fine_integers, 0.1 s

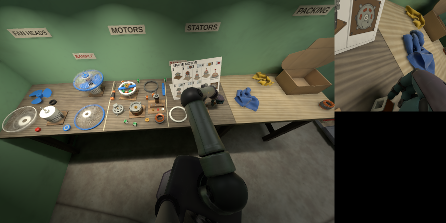R 697 -5 28, -12 -13 -98, 75 -66 0, 21, tips 15 22 124, 15 72 126, 6 43 74, -10 40 66, -22 40 59. Base. Camera 8 178 873, 49 17 -85, 33 -94 0
69747,-501,2768,27851,12584,-2472,2126,1519,2166,12434,1511,7245,12569,646,4339,7413,-974,4021,6575,-2162,3953,5936,0,0,0

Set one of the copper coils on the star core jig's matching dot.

69758,-492,2768,27850,12592,-2469,1379,1518,2566,12435,1511,6695,12569,634,4342,7473,-974,4021,6580,-2064,3953,5894,-1,0,0
